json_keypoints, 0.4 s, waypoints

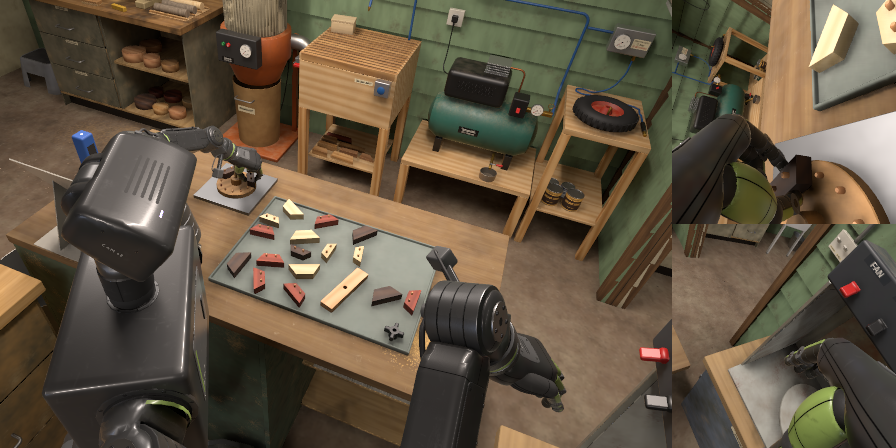R 490 -198 430, 0 0 -100, 100 0 0, 96, tips 15 -12 123, 21 106 124, 4 106 125, -13 107 122, -28 104 102. L 207 794 49, 4 35 -94, -100 3 -3, 9, tips 15 -30 124, 15 -63 125, 7 -45 63, -10 -43 56, -22 -42 51. Base. Camera 185 -458 991, 18 72 -67, 98 -19 7
{"right": {"points": [489.9, -198.0, 550.2, 431.6, -198.0, 430.3, 547.6, -198.0, 430.1], "thumb": [14.9, -12.0, 123.1], "index": [21.1, 105.6, 124.2], "middle": [3.9, 106.3, 125.3], "ring": [-12.5, 106.7, 121.6], "little": [-28.1, 104.3, 102.2]}, "left": {"points": [202.1, 752.1, 161.6, 192.0, 794.4, 48.8, 221.3, 793.5, 49.7], "thumb": [15.2, -29.6, 123.7], "index": [15.2, -63.1, 124.9], "middle": [6.6, -44.8, 63.1], "ring": [-9.9, -43.2, 55.8], "little": [-21.8, -42.0, 50.6]}, "base": [0.0, 0.0, 0.000]}

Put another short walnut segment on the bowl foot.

{"right": {"points": [489.9, -197.8, 550.3, 431.5, -197.8, 430.5, 547.5, -197.9, 430.1]}, "left": {"points": [202.2, 752.2, 161.0, 189.9, 794.5, 48.2, 223.1, 793.4, 49.1], "thumb": [14.9, -26.3, 123.8], "index": [15.1, -66.5, 125.2], "middle": [6.5, -44.4, 63.1], "ring": [-10.1, -43.4, 55.6], "little": [-21.3, -41.5, 50.9]}}
